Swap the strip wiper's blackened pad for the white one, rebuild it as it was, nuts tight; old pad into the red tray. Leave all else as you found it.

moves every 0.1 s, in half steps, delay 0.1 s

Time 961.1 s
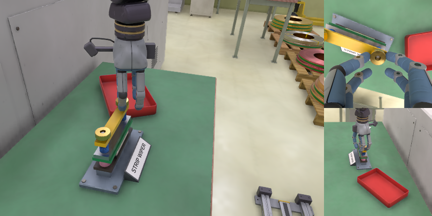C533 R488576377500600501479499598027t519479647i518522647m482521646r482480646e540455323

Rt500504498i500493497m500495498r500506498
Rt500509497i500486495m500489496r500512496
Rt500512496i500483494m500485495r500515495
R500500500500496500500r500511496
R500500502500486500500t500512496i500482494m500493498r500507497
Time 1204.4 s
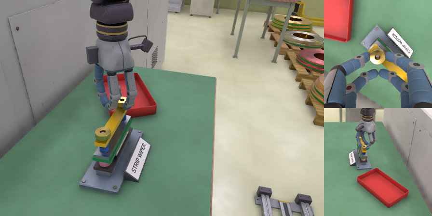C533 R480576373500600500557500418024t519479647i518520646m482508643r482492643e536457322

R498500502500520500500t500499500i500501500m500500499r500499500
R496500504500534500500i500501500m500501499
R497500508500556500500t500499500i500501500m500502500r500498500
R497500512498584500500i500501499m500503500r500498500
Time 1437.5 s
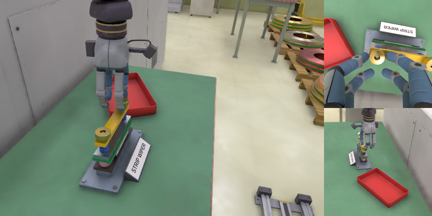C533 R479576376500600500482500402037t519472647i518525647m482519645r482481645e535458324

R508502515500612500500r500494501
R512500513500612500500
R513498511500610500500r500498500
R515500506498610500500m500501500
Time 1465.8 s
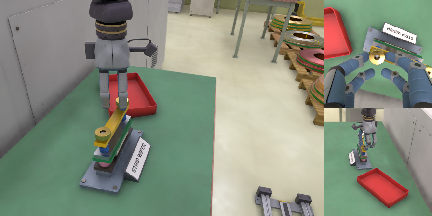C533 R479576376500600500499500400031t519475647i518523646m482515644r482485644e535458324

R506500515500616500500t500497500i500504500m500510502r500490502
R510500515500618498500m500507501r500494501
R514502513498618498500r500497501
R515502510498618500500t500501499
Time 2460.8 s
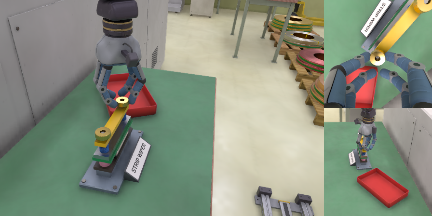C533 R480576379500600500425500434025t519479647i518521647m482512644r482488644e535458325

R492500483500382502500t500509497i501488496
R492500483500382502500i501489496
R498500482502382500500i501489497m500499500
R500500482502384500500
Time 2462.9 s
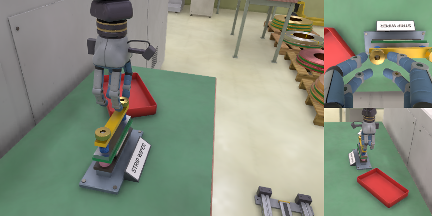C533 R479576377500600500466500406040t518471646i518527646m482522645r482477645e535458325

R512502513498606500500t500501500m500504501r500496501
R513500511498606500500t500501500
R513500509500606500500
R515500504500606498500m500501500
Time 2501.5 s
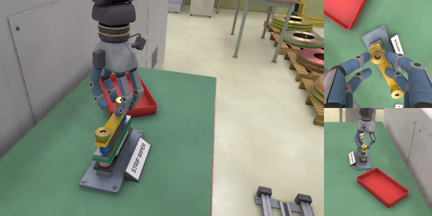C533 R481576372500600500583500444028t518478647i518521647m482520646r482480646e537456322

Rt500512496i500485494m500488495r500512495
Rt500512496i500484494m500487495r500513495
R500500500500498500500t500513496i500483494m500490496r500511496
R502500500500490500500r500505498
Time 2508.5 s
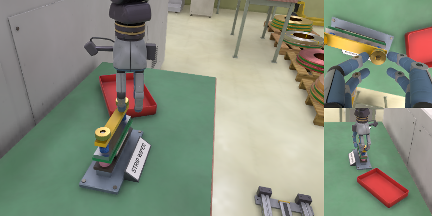C533 R488576376500600501486499599032t519476647i518524647m482524647r482475647e540455323

Rt500502500i500497500m500497500r500503500
Rt500504498i500494498m500493498r500506498
Rt500508497i500488496m500489496r500511496
Rt500512496i500482494m500484494r500516494
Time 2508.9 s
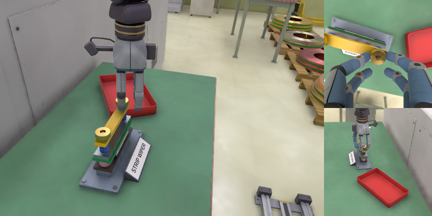C533 R488576376500600501486499599026t519480646i518522647m482519646r482481646e540455323

R500500500500496500500t500511496i500483494
R500500502500486500500t500512496i500482494m500491497r500509497
R498498504500468500500m500496499r500504499
R497498508500450500500t500511497i500483495m500498500r500502500
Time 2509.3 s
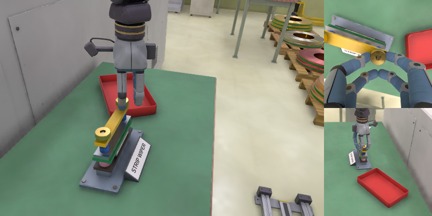C533 R488576377500600500476500597024t519481646i518521647m482507642r482494642e540455323

R495500511500428500500t499510497i500484495m500499500r500501500
R493500513500406500500t499509497i500486495m500501500r500499500
R491500513500394500500t499507497i500490496m500503501r500497501
R489500511502390500500t499505498i500492498m500505502r500494502
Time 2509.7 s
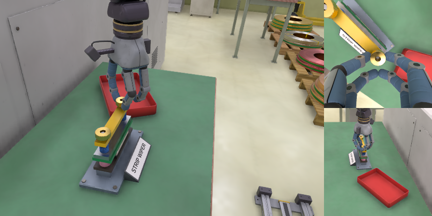C533 R486576379500600500426500567024t519480647i518521647m482508642r482492643e539457325

R485500508502388500500i500493498m500506502r500494502
R485498506502388500500t499506498i500492498m500503501r500497501
R482500502500390500500t499509497i500488496m500498499r500503499
R482500498500390500500t499512496i501484494m500493497r500508497
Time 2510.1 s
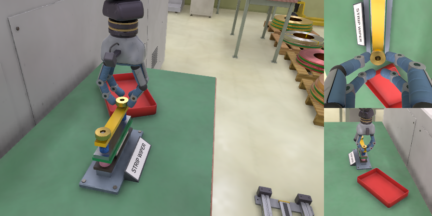C533 R483576380500600500400500496024t519480647i518520647m482512644r482488644e537458326

R484500498502390502500t499513496i501484494m500492497r500508497
R485500492502388502500t500512496
R485498492502388502500i501487496m500498500r500501500
R485500492500388500500t499509497i501489497m500501501r500499501
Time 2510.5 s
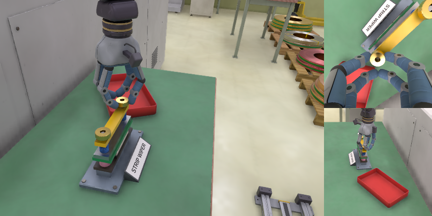C533 R480576379500600500431500428024t520480647i518520646m482507642r482493642e536458325

R490500487500390500500t499508497i501490497m500503501r500497501
R490500485502390502500t498507498i501493498m500504502r500496502
R496500482502390502500t499505499i501495499m500506502r500494502
R500500482502388500500t499506498i501494498
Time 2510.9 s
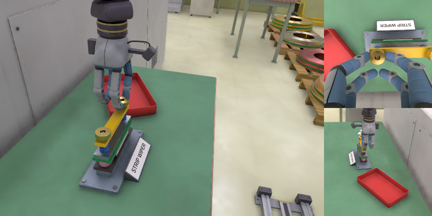C533 R479576376500600500501500400025t519479647i518520647m482511644r482489644e535458324

R502500484500400500500t499507498i501493498m500502500r500498500
R505500487500418500500i501494498m500501500r500499500
R503500492500446500500t499509497i501491497m500498499r500502499
R502500496500474500500t500510496i501489496m500496498r500504498
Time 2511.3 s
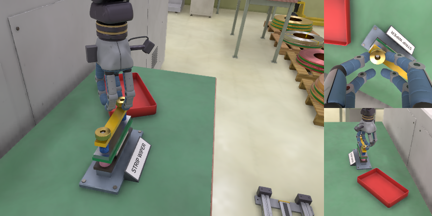C533 R479576373500600500553500415025t518479647i518520647m482513644r482487644e536457323

Ri501489496
Rt500510497i501488497m500496499r500504499
Rt500512496i501486496m500496499r500504499
R500498500500504500500t500506498i501493498m500499500r500501500
R500498500500508500500t500500499i500500499m500502500r500498500
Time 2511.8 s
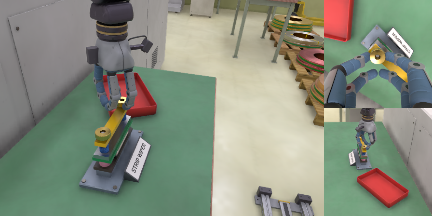C533 R479576373500600500558500418024t519480647i518520647m482508643r482492643e536457322

R498500502500520500500t500499500i500501500
R498500504500534500500i500501500m500503501r500497501
R497500508500560500500t500499500i500501500m500503501r500497501
R497500512500588500500i500501500
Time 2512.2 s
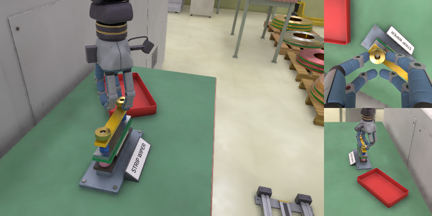C533 R479576374500600500542500409028t519477647i518521647m482510643r482490643e536457323

R498500516498608498500t500496500i500505500m500506501r500494501
R502500518498614498500t500493500i500507500m500513502r500487502
R504500518500616500500t500494499i500505500m500514502r500486502
R508500515500616500500t500498500i500503500m500511502r500489502
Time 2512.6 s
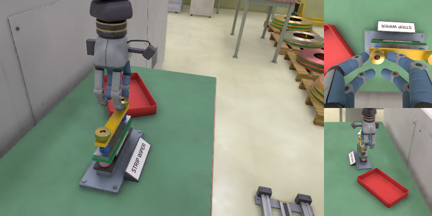C533 R479576377500600500479500402035t519474647i518525647m482516644r482484644e535458324

R512500515500616500500r500493502
R514502513498616500500m500504501
R515500508498616500500
R517500504498616500500r500499500
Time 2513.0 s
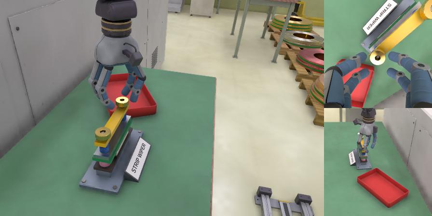C533 R481576380500600500410500457040t519471647i518528647m482527646r482473647e536458326

R518500502500616498500
R518500498500616498500
R515500494500616500500
R515500492498616500500
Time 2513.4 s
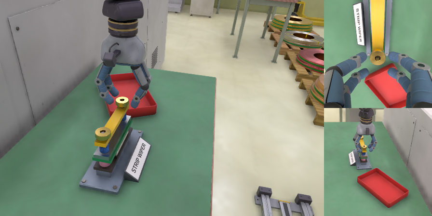C533 R485576380500600500407500536040t519472647i518528647m482528646r482472647e538457325

R513502488498616500500
R511500487500616500500
R506500483500616500500
R504500483498616500500
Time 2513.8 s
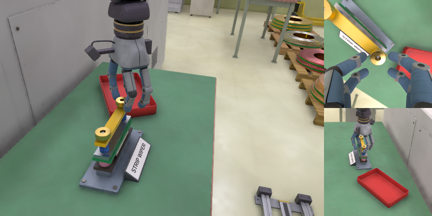C533 R487576378500600500453500588040t519472647i518528647m482528646r482472647e540456324

R500500482498616500500
R498500482500616500500
R494500483500616498500
R490500485498616500500
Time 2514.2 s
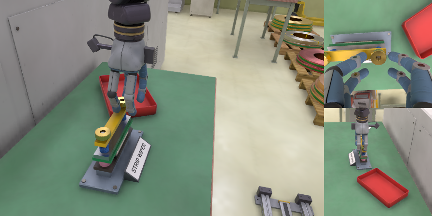C533 R487576374500600500541500591040t519472647i518528647m482528646r482472647e540455321

R486500487498616500500
R485500492500616500500
R483500494500616500500
R484500498498616500500
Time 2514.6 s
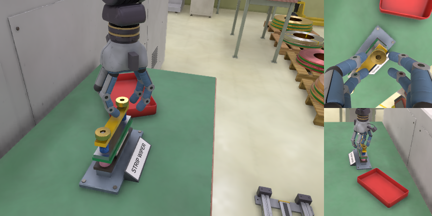C533 R485576372500600500590500543040t519472647i518528647m482528646r482472647e539455321

R484500500498616500500
R482502504498616500500
R486500504500592500500
R492500503500548500500
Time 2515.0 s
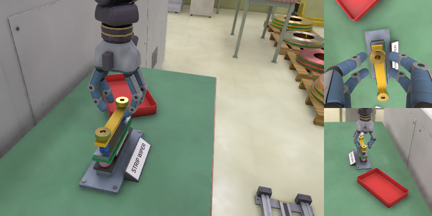C533 R481576372499600500589501455040t519472647i518528647m482528646r482472647e537456321

hold
hold
hold
Rt500504500i500496500m500497500r500504500
Rt500506500i500495500m500493500r500505500
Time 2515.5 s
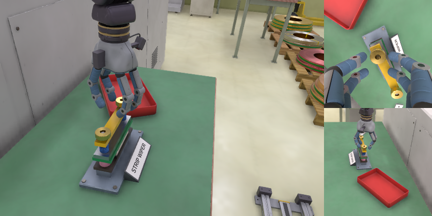C533 R481576372500600500583501445040t519472647i518528647m482528646r482472647e537456321

Rt500506500i500495500m500495500r500505500
Rt500506500i500495500m500495500r500505500
Rt500505500i500495500m500495500r500505500
Rt500502500i500499500m500499500r500501500
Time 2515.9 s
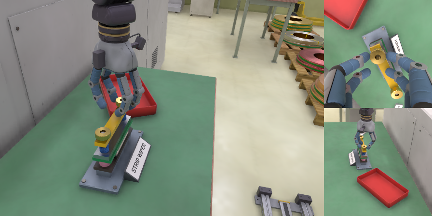C533 R481576372500600500583501445028t519479647i518522647m482522646r482478647e537456321

Rt500505498i500493498m500494498r500506498
Rt500510496i500487495m500489496r500511495
Rt500512495i500483494m500486495r500515494
hold
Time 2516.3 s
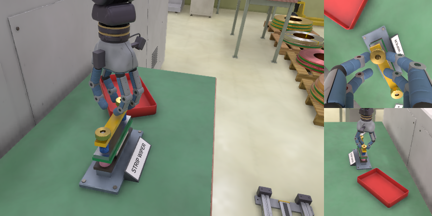C533 R481576372500600500584501445025t519480647i518521646m482514644r482486644e537456321

R502500500500496500500t500513496i500483494m500493498r500507498
R502500498500486500500
R506500497500470500500
R508500497500450500500t500511496i500485495m500499500r500501500
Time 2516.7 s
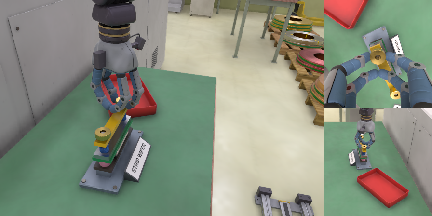C533 R481576372499600500586501448024t519480647i518521646m482507642r482493641e537456321

R512498497500426500500t499510496i500487496m500502500r500498501
R516500498502402500500t499508497i500490497m500504501r500496502
R518500500502388500500t499507498i500491498m500505502r500495502
R516500502502382500500i500491498
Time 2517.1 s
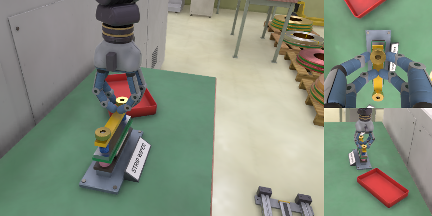C533 R484576371500600500600500504024t519480647i518521646m482509643r482491643e539455321

R515498506500382500500t499508497i500490497m500501500r500499500
R514498513500382500500
R512500515502382500500
R510500515502380500500i500488496r500501500
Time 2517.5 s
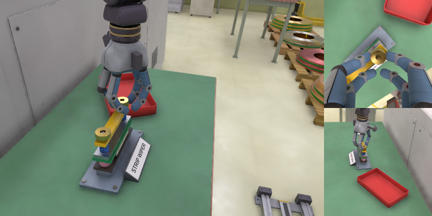C533 R486576373500600500572500569025t519481647i518521647m482511643r482489643e540455321

R508500515500380500500t500510497i500486495m500497499r500503499
R502500518500380500500t500511496i500484494m500495498r500505498
R500500518502382500500i500483494r500505498
R498500516502382500500i500485495m500497499r500503499
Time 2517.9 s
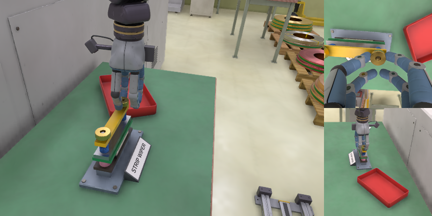C533 R487576376500600500488500599024t519481646i518521646m482508642r482492642e540455323

R492500515500380500500t499510497i500486496m500500501r500500501
R489500513500380500500t499509497i500487496m500501501r500499501
R487500514500380500500i500488496m500502501r500498501
R483500508502380500500t499507498i501489497m500503501r500497501
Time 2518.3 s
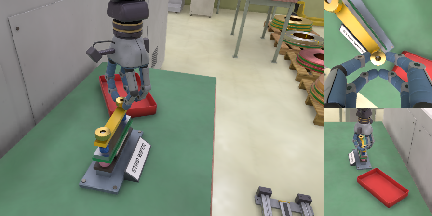C533 R486576379500600500419500558024t519481646i518521647m482508643r482492643e538457325

R483500506502380502500t499506498i501491497m500504501r500496501
R482500502500382502500t499505499i501494498m500505502r500494502
R482498500502382500500m500505502
R481498496502382500500t499507498i501493498m500502501r500498501
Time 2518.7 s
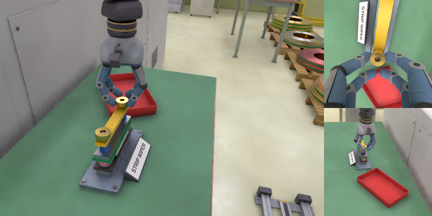C533 R482576380500600500402500480025t519480647i518521646m482512644r482488644e537458326

R485500490502380500500i501492498
R484500488500382502500t499508497i501492498m500498499r500502499
R490500483500382500500i501491497
R492500483500382500500t499508497i501491497m500498499r500502499
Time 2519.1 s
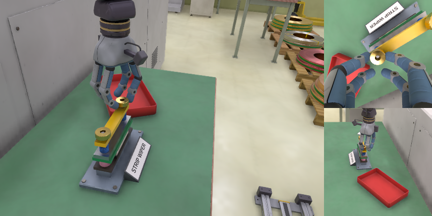C533 R480576378500600500449500414025t519479647i518520646m482513644r482487644e535458325

R496500482502380500500t500510497i501489497m500497499r500503499
R500500482500382502500t500512496i501488496m500495498r500505498
R500500484500394502500t499513496i501486496m500495498r500506498
R502500486500416500500t499510497i501489497m500499500r500501500
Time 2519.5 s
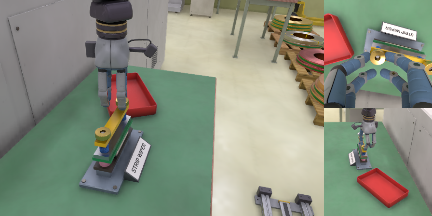C533 R479576375500600500519500402024t519480647i518520646m482510643r482490643e535458323

R501500490500444500500i501489496
R499500494500472500500t499508497i501490497m500503501r500497501
Rt499507498i501493498m500504502r500495502
Rt499506498i501494498m500505502r500495502
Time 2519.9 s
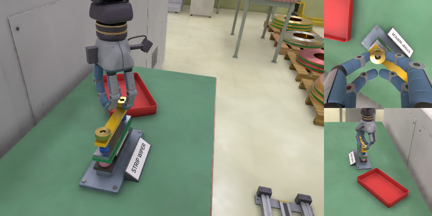C533 R480576373500600500558500419024t519480647i518520646m482509643r482491643e536457322

Ri501495498r500495501
R500500500500504500500t500503499i501497499m500501500r500499500
R500500500500510500500t501500500i500499500m500497499r500503499
R498500502500520500500i500500501m500498499r500503499
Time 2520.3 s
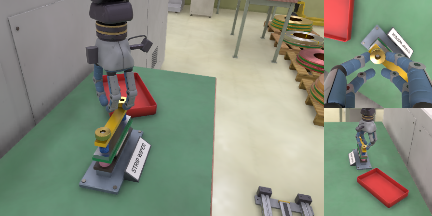C533 R479576373500600500558500418025t518479647i518521646m482513645r482486645e536457322

R498500504500534500500t500499500i500501500m500499499r500502499
R497500508500558500500m500501500r500499500
R497500512500586500500t500499500i500501500m500502500
R498500516498606500500t500496499i500505499m500506500r500494500
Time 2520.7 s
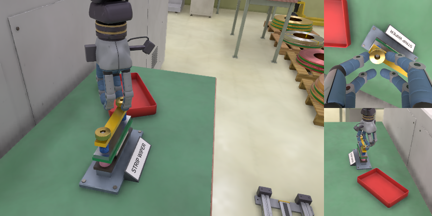C533 R479576374500600500529500404029t519477647i518522647m482512644r482489644e535457323

R502500518498612500500t500492499i500508500m500512502r500487502
R504500518498612500500t500494499i500506500m500513502r500487502
R508500515500612500500t500498500i500503500m500510502r500489502
R510502513500612500500m500506501
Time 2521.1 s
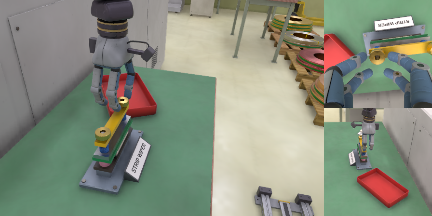C533 R479576378500600500453500411042t519470646i518528647m482523646r482477646e535458325

R513500511500612500500r500496501
R515500508498614500500m500502501
R517500506498614500500
R516502502498612498500
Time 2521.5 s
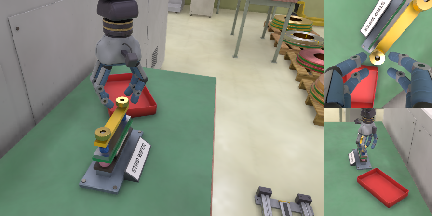C533 R482576380499600500408500462041t519472647i518528646m482527646r482473647e537458325

R516500500498612498500
R516500496500612500500
R515500494500612500500
R515500488500612500500
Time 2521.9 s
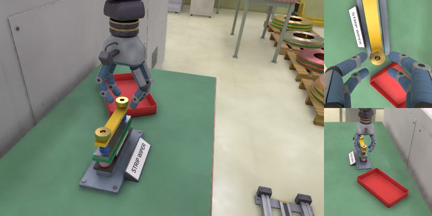C533 R485576380500600500412500547041t519472647i518528646m482528647r482472647e539457325

R511500489498614500500
R507500489498590500500
R503502494500546500500
R502500498500514500500
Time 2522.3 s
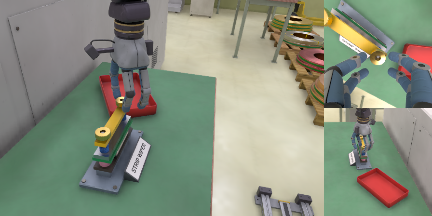C533 R487576378500600500462500592041t519472647i518528646m482528647r482472647e540456324

hold
hold
Rt499504500i500497500m500496500r500504500
Rt499507500i500493500m500494500r500505500
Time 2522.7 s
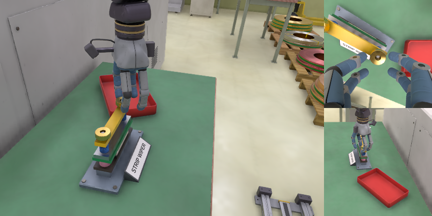C533 R488576377500600500464500593040t519472647i518528646m482528647r482472647e540456324

Rt500505500i500490500r500505500
Rt500505500i500495500m500494500r500505500
Rt500505500i500495500m500495500r500505500
Rt500502499i500497499m500497499r500502499
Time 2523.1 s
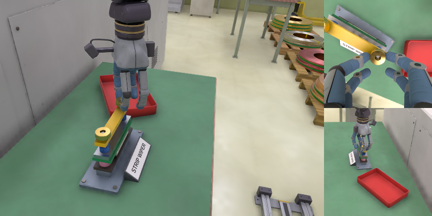C533 R487576378500600500464500593028t518478647i518522647m482521647r482478647e540456324

Rt500505498i500491497m500493497r500507498
Rt500508497i500485495m500489496r500511496
R500500500500494500500t500510496i500484494m500488495r500512495
R498498502500484500500t500511496i500483494m500490496r500510496
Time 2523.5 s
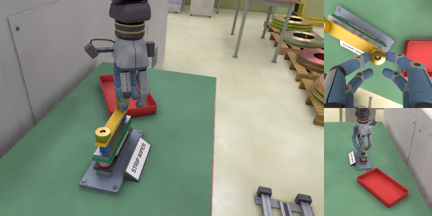C533 R487576378500600500464500593026t518479646i518521646m482515645r482484645e540456324

R498498504500468500500t500511496i500482494m500493498r500506498
R497498506502450500500
R493498507502426500500t500512497i500482494r500503500
R489500507500404500500t500512496
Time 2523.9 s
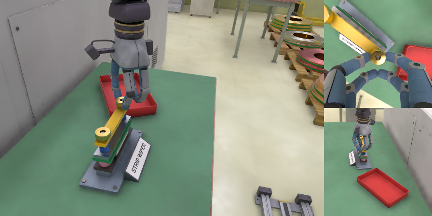C533 R487576379500600501440500580024t519480646i518520646m482506642r482492642e539456324

R487500510500390500500
R485500510500384500500t499509497i500484495m500500499r500501500
R485498506502382500500t498506498i500488496m500503501r500497501
R482500504502384502500t498505498i500490497m500504501r500495501
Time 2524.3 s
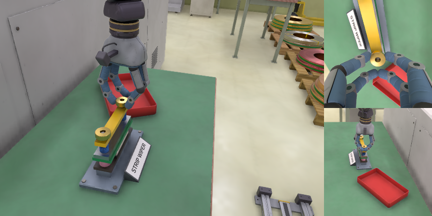C533 R484576380500600500401500517023t520481646i518519646m482507642r482493643e537458325

R482500500502384502500i501492498m500505502r500494502
R484500498500384500500
R485500492502382500500t500510497i501488496m500498500r500502500
R486500487502382500500t500513496i501484494m500493497r500508497
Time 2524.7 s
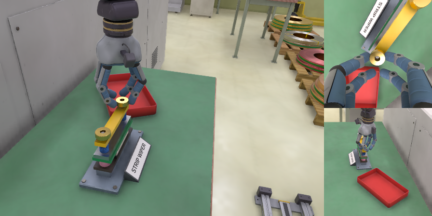C533 R481576379500600500420500440025t518479646i518520647m482511644r482487644e536458326

R490498485500384500500t500511497i501485495m500494498r500506498
R492498485500384502500t499512496i501484494m500496498r500505498
R496500482500384502500t499511497i501486495m500499500r500501500
R502500482502382500500t499509497i501488496m500501501r500498501
